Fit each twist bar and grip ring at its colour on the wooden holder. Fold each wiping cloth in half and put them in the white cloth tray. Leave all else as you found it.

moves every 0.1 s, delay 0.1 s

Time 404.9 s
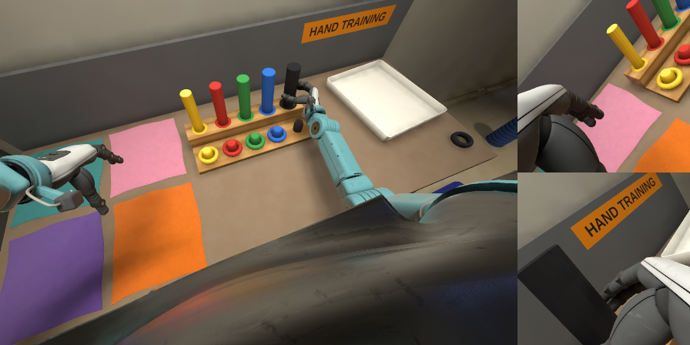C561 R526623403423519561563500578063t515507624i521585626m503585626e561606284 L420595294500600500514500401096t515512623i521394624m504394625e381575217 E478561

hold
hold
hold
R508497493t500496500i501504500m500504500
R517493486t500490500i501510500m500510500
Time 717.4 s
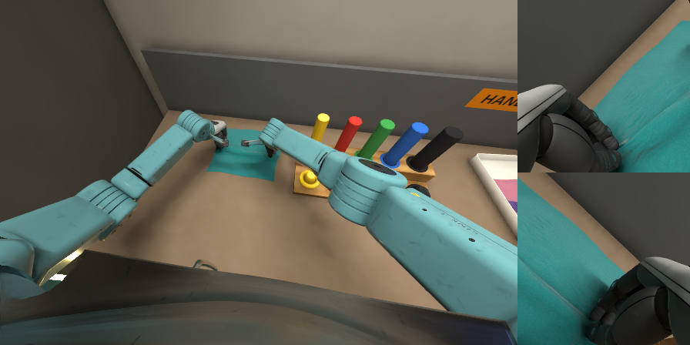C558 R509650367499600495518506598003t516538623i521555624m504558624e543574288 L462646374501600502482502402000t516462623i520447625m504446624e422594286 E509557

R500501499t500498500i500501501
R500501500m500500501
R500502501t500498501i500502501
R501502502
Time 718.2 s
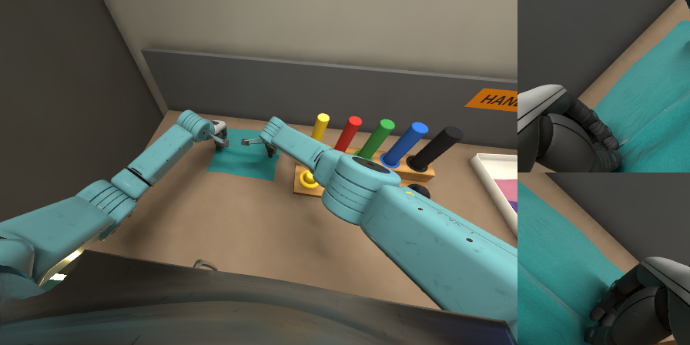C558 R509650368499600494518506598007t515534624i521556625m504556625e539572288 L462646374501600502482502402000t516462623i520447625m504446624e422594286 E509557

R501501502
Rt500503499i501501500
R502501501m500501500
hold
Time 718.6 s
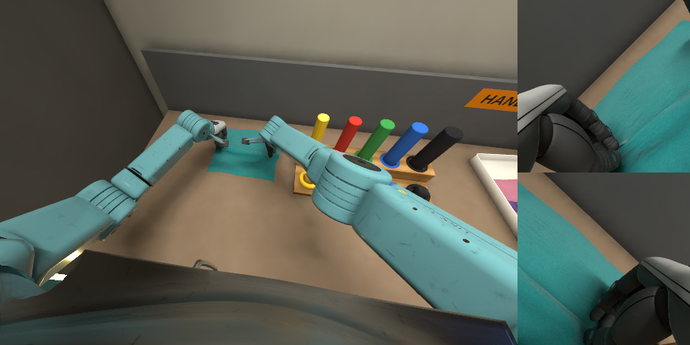C558 R510650369499600494518506598008t515532625i521556625m504555625e535570288 L462646374501600502482502402000t516462623i520447625m504446624e422594286 E509557

hold
Rt500502500
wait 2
Re492497498
Rt500499500i500503501m500503501
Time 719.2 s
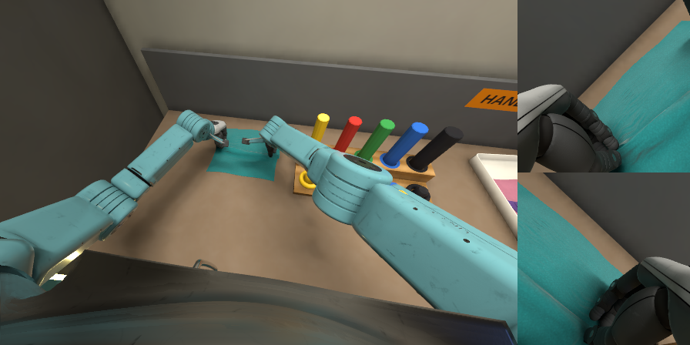C558 R510650369499600494518506598007t515533625i521556625m504555625e535570288 L462646374501600502482502402000t516462623i520447625m504446624e422594286 E509557

R500501500501500499500t500490501i500513502m500514502
Rt500480500i500522501m500524501
R500502500t500477499i500526500m500521500
Rt500483499i500526499m500519500
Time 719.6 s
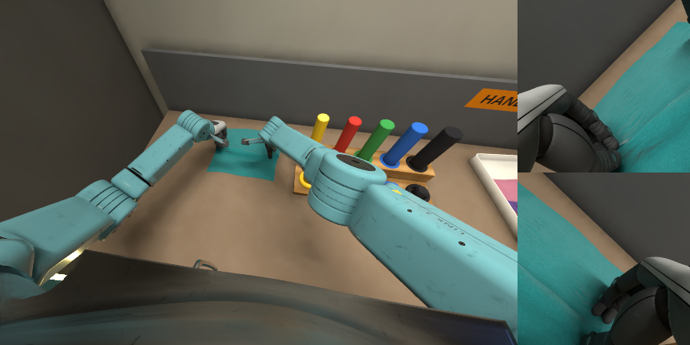C558 R510650369500600495518505598023t515526625i521563625m504565625e532569287 L462646374501600502482502402000t516462623i520447625m504446624e422594286 E509557

Ri500522499m500518499
Rt500497500i500518499m500517499
Ri500513499m500514500e494499498
Rm500509500
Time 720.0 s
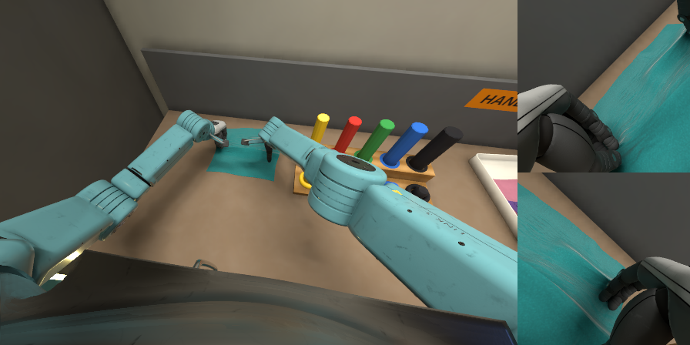C558 R509650369500600496518504598063t515509624i521587624m504587624e533570287 L462646374501600502482502402000t516462623i520447625m504446624e422594286 E509557

Rm500505501
Ri500501500m500504501
Ri500499501m500503502
Ri500492502m500502502
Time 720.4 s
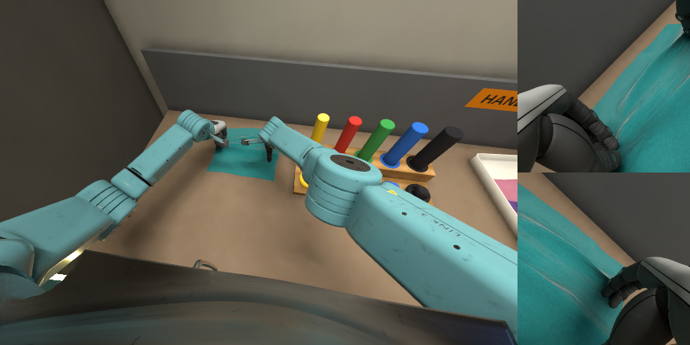C558 R510650369500600496518504598067t515509624i521594624m504589624e531569287 L462646374501600502482502402000t516462623i520447625m504446624e422594286 E509557

Ri500492501
Ri500493501m500501502
Ri500495500m499501502
Ri500496500m499500502
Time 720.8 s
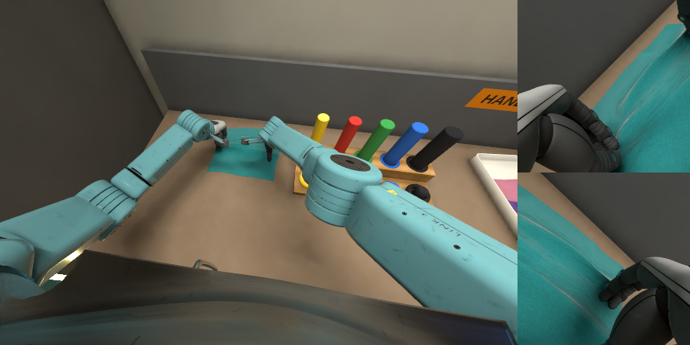C558 R510650370500600496518504598063t515509624i521586625m504587625e531569287 L462646374501600502482502402000t516462623i520447625m504446624e422594286 E509557

hold
Ri500499500m500500501
Ri500501500m500500501
R501503499499501501500t500505500i500494500m500495500e513505503
R501503498501501501500t500511500i500489500m500489500e532510507
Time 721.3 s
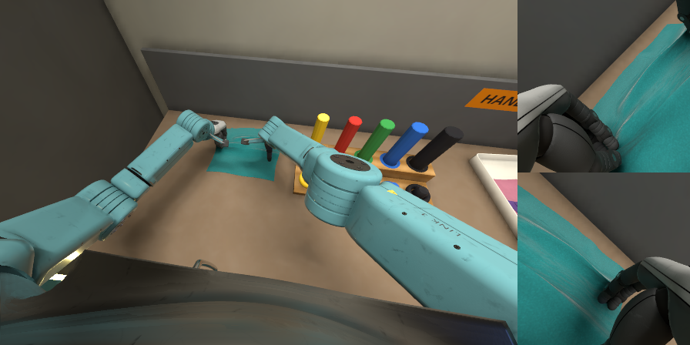C558 R510650370500600496518503598061t515509624i521583625m504586626e531569287 L462646374501600502482502402000t516462623i520447625m504446624e422594286 E509557

R501503496501500500500t500512500i500489500m500488499e536510507
R501503495500500500500t500509500i500495500m500491500e521506504
R500503496500500500500t500503500i500497500m500502499e508503501
Rt500499500i500499500m500500499
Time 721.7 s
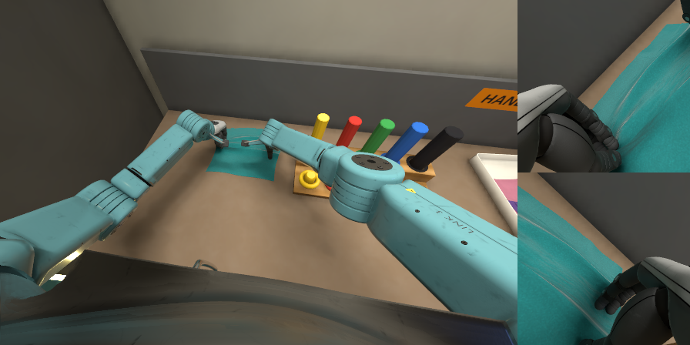C558 R510650369500600499519501598040t515521624i521573625m504579626e541572289 L462646374501600502482502402000t516462623i520447625m504446624e422594286 E509557

R500503498500500501500t500506499i500494499m500496499
R500502499501500501500t501518496i500487497m500490499
Rt502529491i499480494m500487498
R500502499501500500500t503527491i499483495m500488498
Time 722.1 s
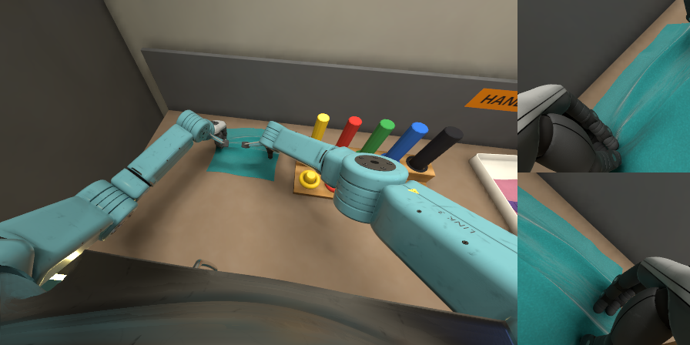C558 R510650369500600500518500598024t516530623i521563624m504575625e543573289 L462646374501600502482502402000t516462623i520447625m504446624e422594286 E509557

Rt501512496i500491498m500492499
Rt500499501i500498501m500497500
Rt499496502i500500501m500499501
Rt499495502i500500501
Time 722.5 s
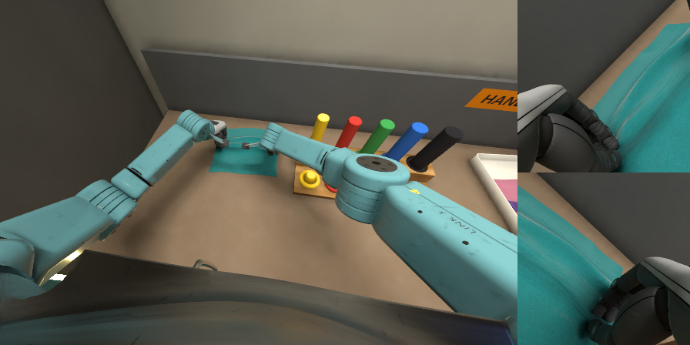C558 R510651369500600501518499598005t516541620i521556623m504566623e544573289 L462646374501600502482502402000t516462623i520447625m504446624e422594286 E509557

Rt499494502i500502501
Rt500495502i500502502m500500501
Rt500495502i500502501
Rt500496502i500502501m500501501
Rm500500501
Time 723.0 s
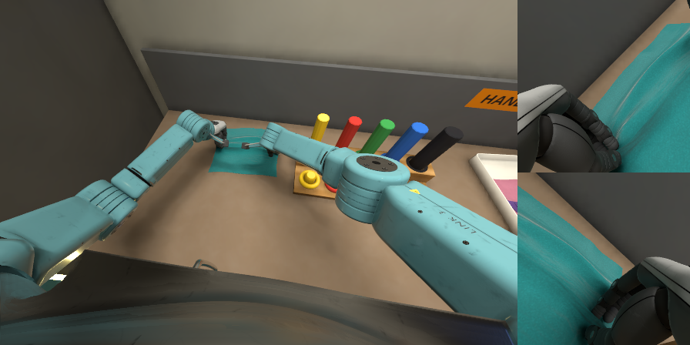C558 R510651369500600501518499598012t516535623i521558624m504566624e544573289 L462646374501600502482502402000t516462623i520447625m504446624e422594286 E509557

R500502499t500497501
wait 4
Rt500496501
hold
hold
R499503499
hold
R499503499500500500500
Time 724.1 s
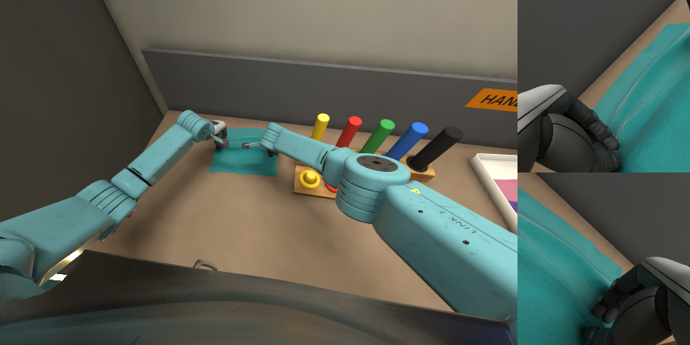C558 R510650369500600501518499598013t516534623i521559625m504565625e544573289 L462646374501600502482502402000t516462623i520447625m504446624e422594286 E509557

hold
hold
R500503498500500500500t500494501i501503501m500503501
R499503496t500485502i501514502m500512501
R499503495501500500500t500474502i500525501m500517501
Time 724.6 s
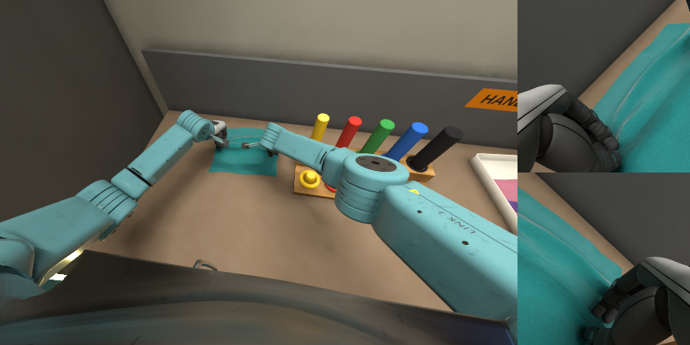C558 R510650369500600502518498598013t515534623i521560625m504565625e544573289 L462646374501600502482502402000t516462623i520447625m504446624e422594286 E509557

R499503495t500472501i500528500m500522500
R499504494501500500500t500472499i500523498m500517499
R498504493t500473499i500510499m500509500
R498505493t500475498i500502500
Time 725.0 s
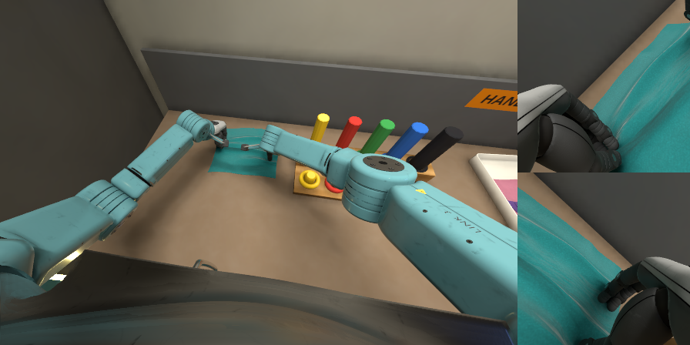C558 R510650368500600503518497598050t516520624i521585626m504584626e548574290 L462646374501600502482502402000t516462623i520447625m504446624e422594286 E509557

R499505494t500479498
R499504494t500483497
R499503494501500499500t500486498i500499500m500499500
R499502494t500496500i500499500
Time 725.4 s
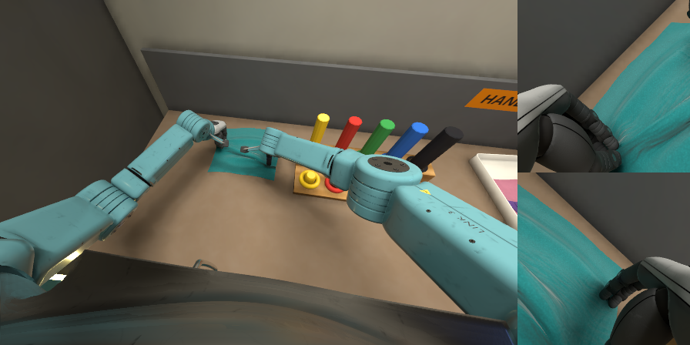C558 R509650366500600503518497598076t515499623i521590625m504590626e550574290 L462646374501600502482502402000t516462623i520447625m504446624e422594286 E509557

R499502495t500517502i500492500m500495499
R499502495t501531501i500484500m500492499
R499503495500500500500t501535499i499482499m500491499
R501503497t501502500i500507500m500503500
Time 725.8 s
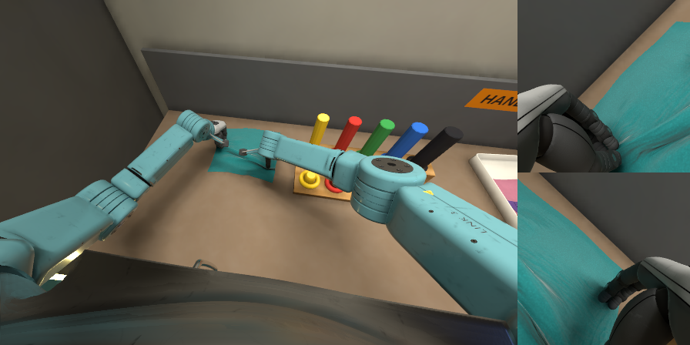C558 R509650364501600504518496598067t515502624i521582626m504586625e552575290 L462646374501600502482502402000t516462623i520447625m504446624e422594286 E509557

R502503499
R502502499t501488499
R499502496t499488499m500503500
R499502494t499489499
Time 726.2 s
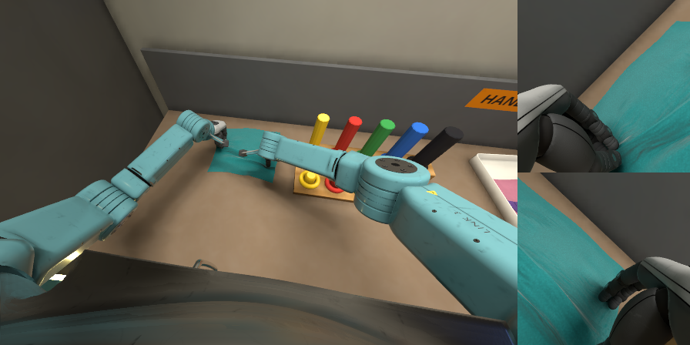C558 R509650362501600503518497598063t516510624i521588626m504588625e554575290 L462646374501600502482502402000t516462623i520447625m504446624e422594285 E509557

R499502495t499491500
R499502496t499493500
R499502495
hold
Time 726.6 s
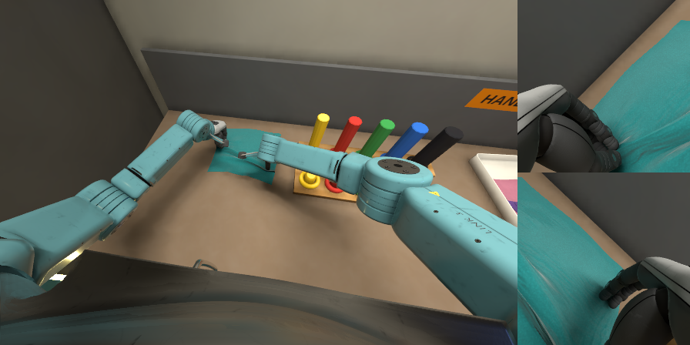C558 R508650361501600504518496598071t515503624i521589626m504589625e555575290 L462646374501600502482502402000t516462623i520447625m504446624e422594286 E509557

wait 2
Rt500496500
hold
Rt500497499
hold
R500502499t499497499
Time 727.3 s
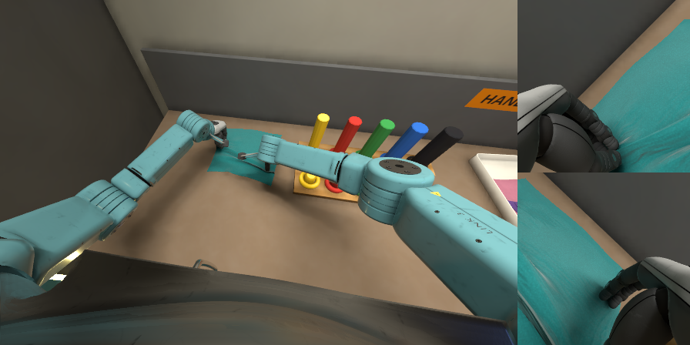C558 R508650360501600504518496598071t515503624i521589626m504589625e555575290 L462646374501600502482502402000t516462623i520447625m504446624e422594286 E509557

R500499499t499498500
R500497499e503504498
R500496500t500499500e503505497
R500496500t500502500
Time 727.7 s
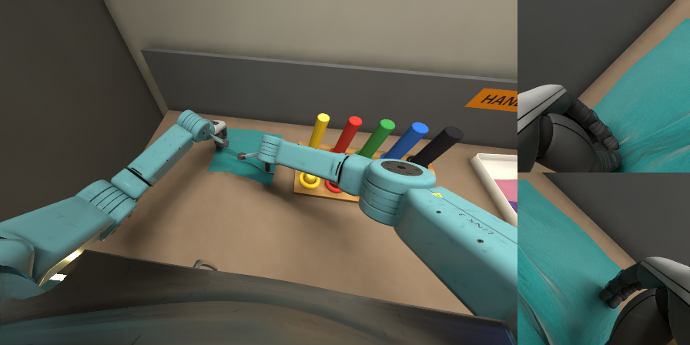C558 R508649360501600504518496598073t515501624i521589626m504589625e556576289 L462646374501600502482502402000t516462623i520447625m504446624e422594286 E509557

R500495500t501503500
R500496500
hold
hold
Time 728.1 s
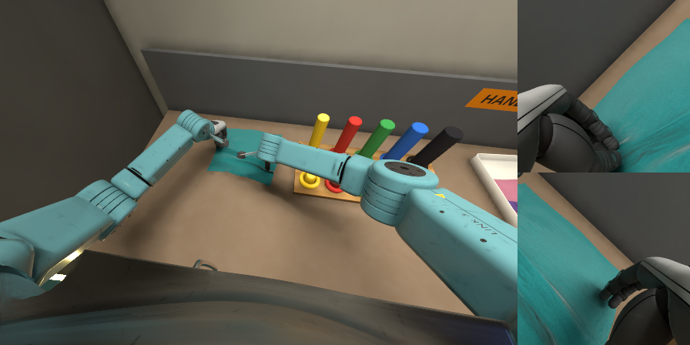C558 R508648360501600504518496598070t515504624i521589626m504589625e557576289 L462646374501600502482502402000t516462623i520447625m504446624e422594286 E509557

hold
R500500501t500507500i500495500m500494500
R500499501t500513500i500490500m500489500
R500499502499500501500t500513500i500489500m500488500
R500499502498500501500t500512500i500489500m500488500
R500499502t500503500i500498500m500499500
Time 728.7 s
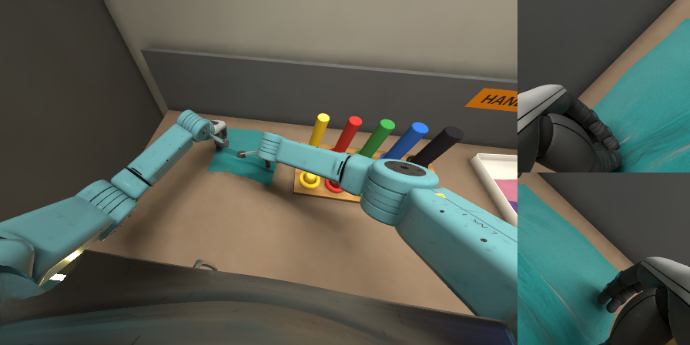C558 R508647360500600503518497598051t515514624i521580626m504580625e557576289 L462646374501600502482502402000t516462623i520447625m504446624e422594286 E509557

R500499502499500500500t501512498i500492498m500496499
R500499503499500500500t500501500i500496500m500497500
R500499503498500500500t500502500i500497500m500498500
R500500502t500512498i500491499m500495499
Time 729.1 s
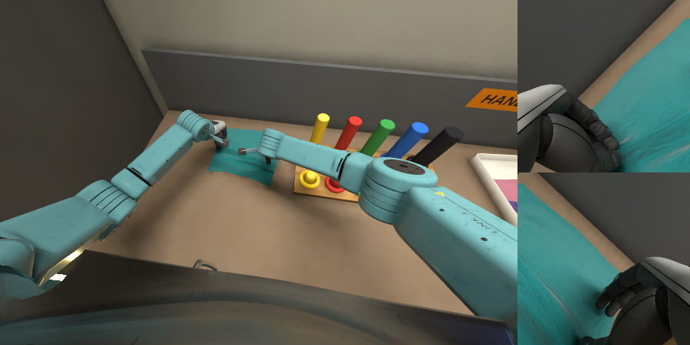C558 R508647361500600501518499598034t516524623i521572625m504574625e556575290 L462646374501600502482502402000t516462623i520447625m504446624e422594286 E509557

R501501502t500502500i500498500m500499500
R501502502t500510498i500493498m500496499
R500503501t499492502i500505501m500501501
R500504500
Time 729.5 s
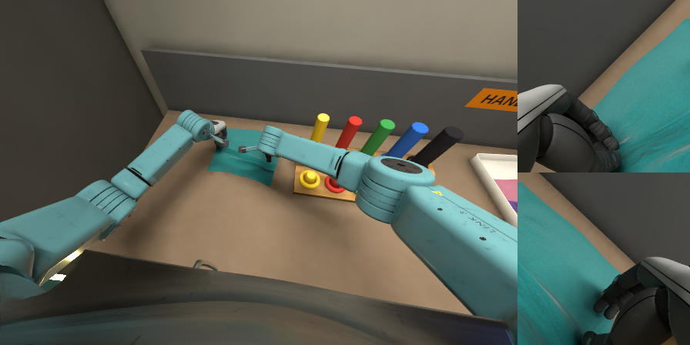C558 R508647362500600500518500598026t516528623i521567625m504571624e554575290 L462646374501600502482502402000t516462623i520447625m504446624e422594286 E509557

R500504500m500502501
hold
R500502501
hold
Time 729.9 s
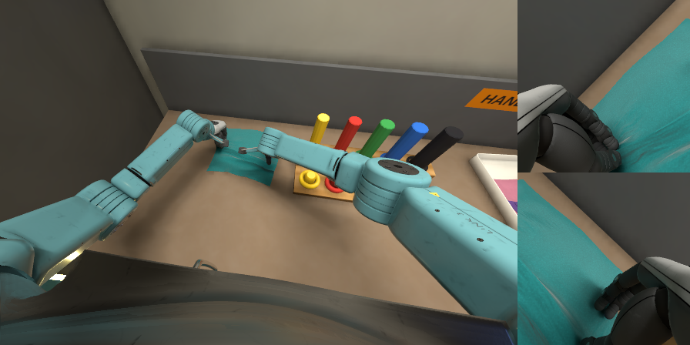C558 R508649362500600500518500598035t515522625i521572625m504572625e554575289 L462646374501600502482502402000t516462623i520447625m504446624e422594286 E509557

hold
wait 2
R500501500
R500502500
R500502499499500501500
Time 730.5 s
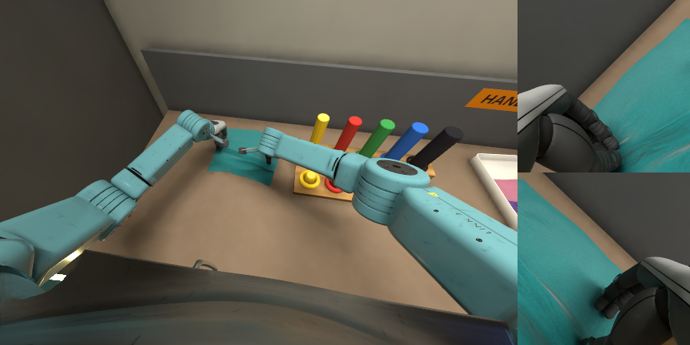C558 R508649362500600500518500598035t515521625i521572625m504572625e553576289 L462646374501600502482502402000t516462623i520447625m504446624e422594286 E509557

R500502500
R500502500500500500500
R500502500
R500502500
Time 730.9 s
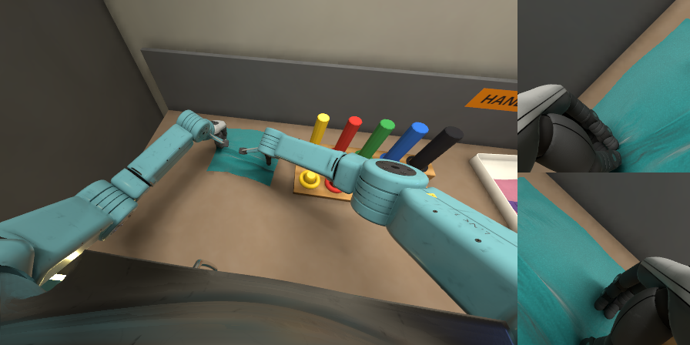C558 R508650362499600499518501598035t515521625i521572625m504572625e553576289 L462646374501600502482502402000t516462623i520447625m504446624e422594286 E509557

R500503500
hold
Rt501500499i500501500
R500502500
Rm500501500
hold
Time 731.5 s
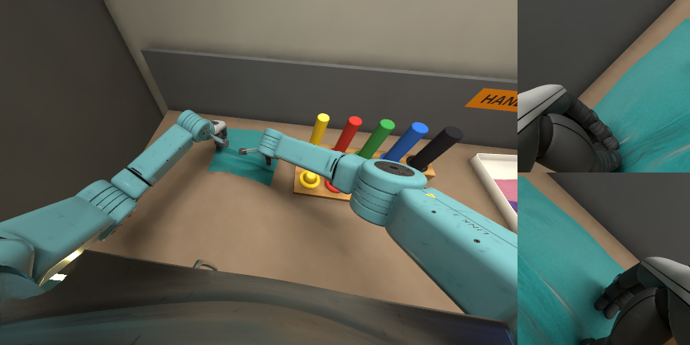C558 R508650362500600500518500598035t515521624i521571625m504572625e552576289 L462646374501600502482502402000t516462623i520447625m504446624e422594286 E509557

hold
Ri501502500
R500502499501500500500
Rm500502501
Rt500500501
Rt500502500i499499500m501500500
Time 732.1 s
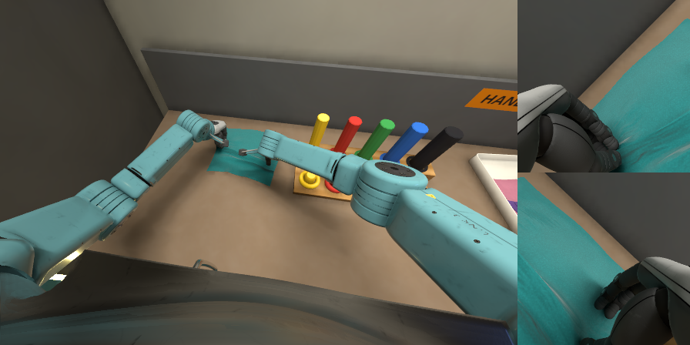C558 R508650362500600501518499598036t515522624i522573625m504572625e553576289 L462646374501600502482502402000t516462623i520447625m504446624e422594286 E509557

R500503500t501506500i499495500m500498500
Rt501510498i499493499m500496499
Rt501508499i500495499
R501502500t501506500
Rt501503500i500501500m500499500
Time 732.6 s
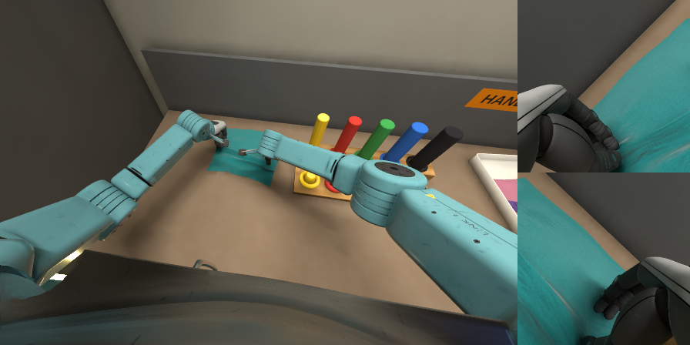C558 R508650362500600500518500598030t515524624i521568625m504570625e553576289 L462646374501600502482502402000t516462623i520447625m504446624e422594286 E509557

Rt501502500
Rt501496500i500506501m500504501
hold
Rt501495501
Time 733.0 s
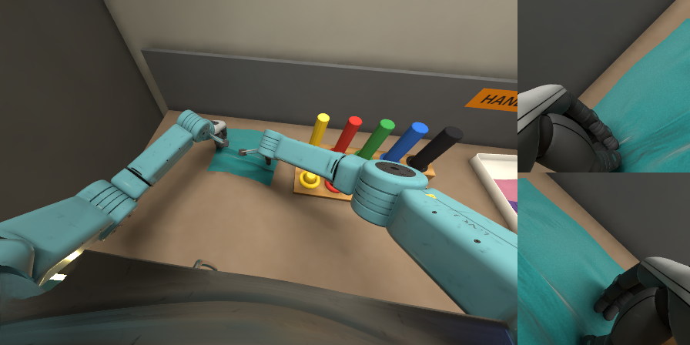C558 R508650362500600500518500598030t515524624i521568625m504569625e553576289 L462646374501600502482502402000t516462623i520447625m504446624e422594286 E509557

hold
Rt500501500i500498500m500498500
R501503500t500505500i500496500m500496500
R501503501i500496500
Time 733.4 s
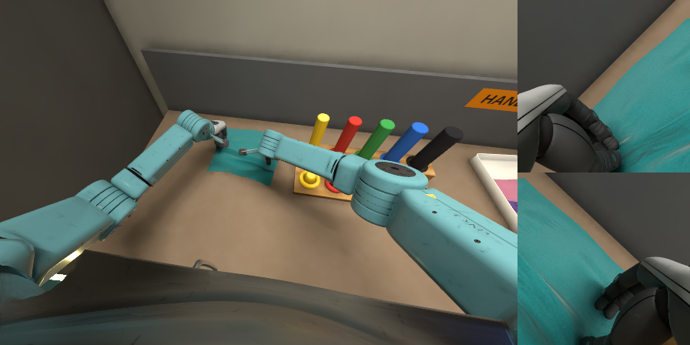C558 R508650362500600501518499598033t515523624i521571625m504571625e553576289 L462646374501600502482502402000t516462623i520447625m504446624e422594286 E509557

R501502501i500496500m500496500
Rt501500500i500496500m500496500
Ri500496500m500496500
Ri500496500m500496500
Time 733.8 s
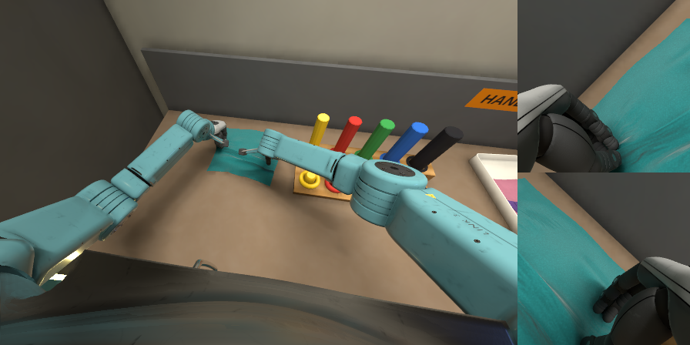C558 R508650362500600500518500598028t515523625i521566625m504566625e553576289 L462646374501600502482502402000t516462623i520447625m504446624e422594286 E509557

Rt500501500i500496500m500496500
Ri500496500m500496500
Ri500495500m500496500
Ri500495500m500496500
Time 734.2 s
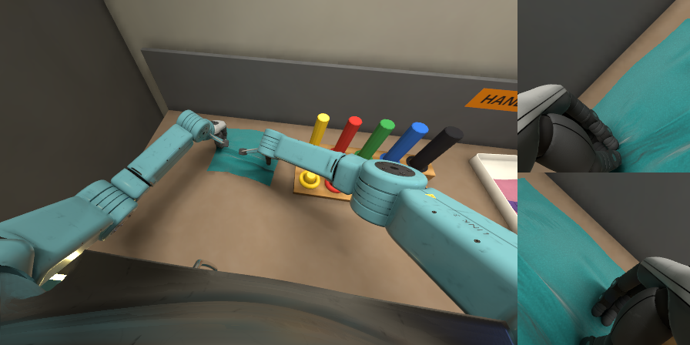C558 R508650363500600500518500598024t515523625i521561625m504561625e553576289 L462646374501600502482502402000t516462623i520447625m504446624e422594286 E509557

Ri500495500m500496500
Ri500495500m500495500
Ri500495500m500495500
Ri500495500m500495500
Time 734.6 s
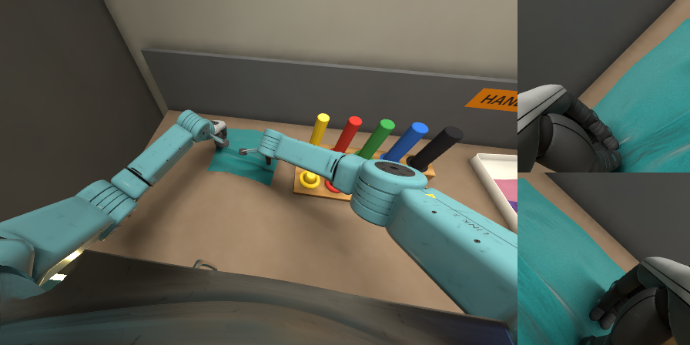C558 R508650363500600500518500598018t515523625i521556626m504556625e552576289 L462646374501600502482502402000t516462623i520447625m504446624e422594286 E509557

Ri500494500m500495500
Ri500494499m500495500
Ri500495499m500494500
Rt500508499i500498499m500498499
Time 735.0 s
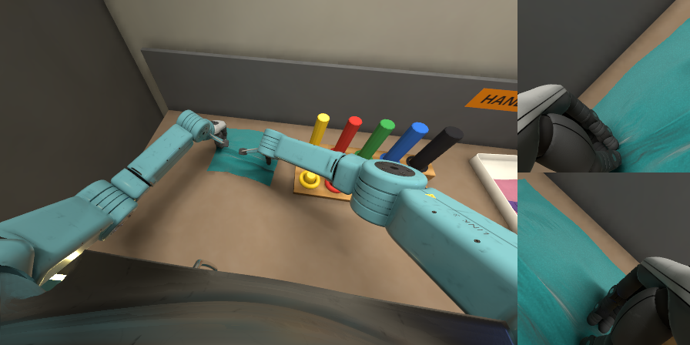C558 R508650363500600501518499598013t515523625i521549625m504552626e552576289 L462646374501600502482502402000t516462623i520447625m504446624e422594286 E509557

Rt501512498i500496499m500497498
Rt501514498i499494498m500496498
R500502500
R501502501t501510498i499495498m501496499
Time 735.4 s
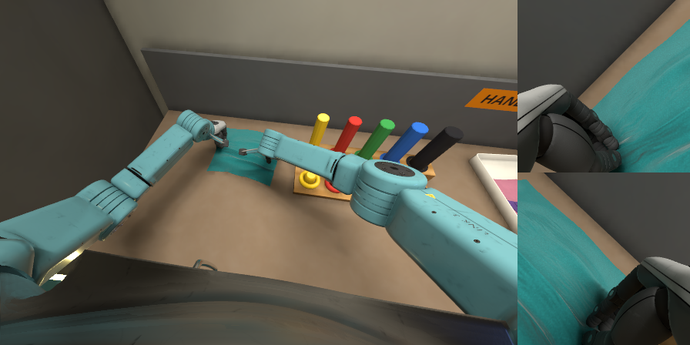C558 R508650363500600501518499598003t515530624i521546624m504550625e552576289 L462646374501600502482502402000t516462623i520447625m504446624e422594286 E509557

R501502502t501511498i500495498m501496499
R501502503t501511497
R501502503m500496498
R502502503t501511497
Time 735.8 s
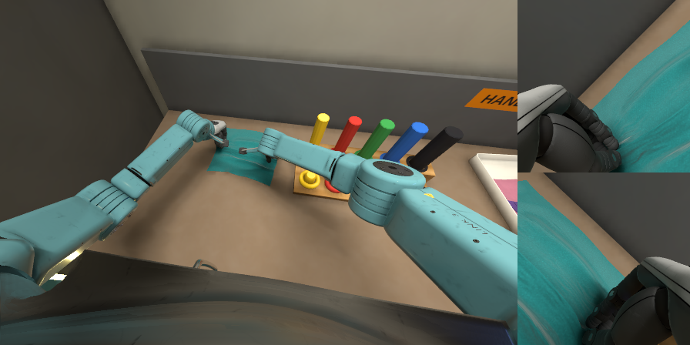C558 R508650363500600501518499598001t515530624i521545624m505548625e552576289 L462646374501600502482502402000t516462623i520447625m504446624e422594286 E509557

R502502503
R502502503m500498499
R502502503
hold
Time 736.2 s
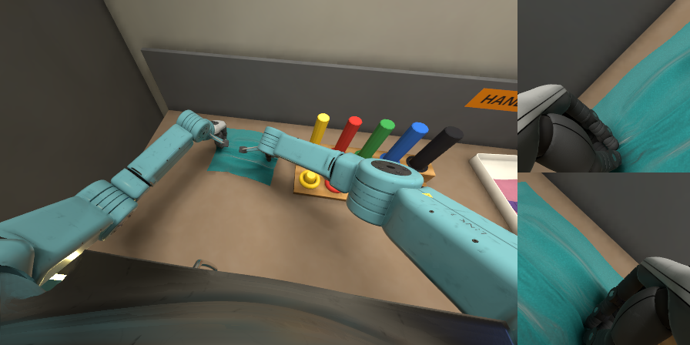C558 R508650364499600501518500598000t515531624i521545624m504546624e551576289 L462646374501600502482502402000t516462623i520447625m504446624e422594286 E509557

R502502502
R502502502
hold
hold
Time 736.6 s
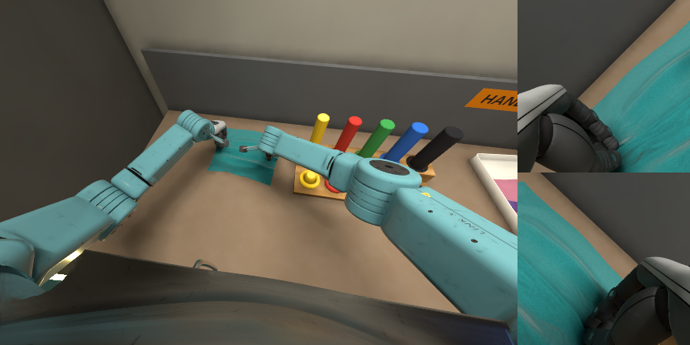C558 R508650365499600501518500598000t515531624i521545624m504546624e550575289 L462646374501600502482502402000t516462623i520447625m504446624e422594286 E509557

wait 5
R502501500
R502499499
R502496499
R501494499
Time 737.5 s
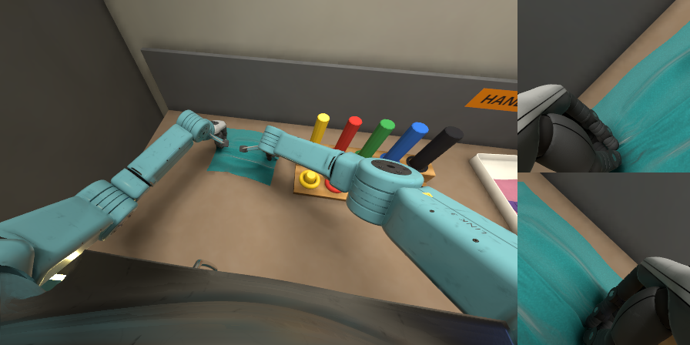C558 R509649365500600501518499598000t515532624i521545624m504545624e551575289 L462646374501600502482502402000t516462623i520447625m504446624e422594286 E509557

R499493498
R499493498
R500494499
R500495499
